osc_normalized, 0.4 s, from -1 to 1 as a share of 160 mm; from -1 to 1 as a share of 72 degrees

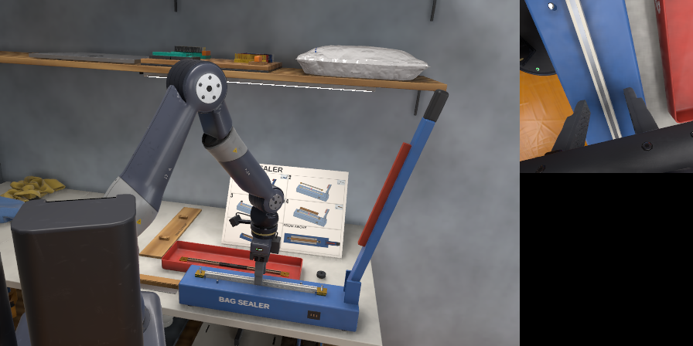R 196 -370 98, 0 2 -100, 89 -45 -1, 44. Base. Camera -655 -75 685, 90 -30 -32, -30 -95 5

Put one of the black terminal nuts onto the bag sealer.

[0.046, -0.351, 0.098, -0.008, -0.002, 0.265, 0.20, 0.000, 0.000, 0.000]
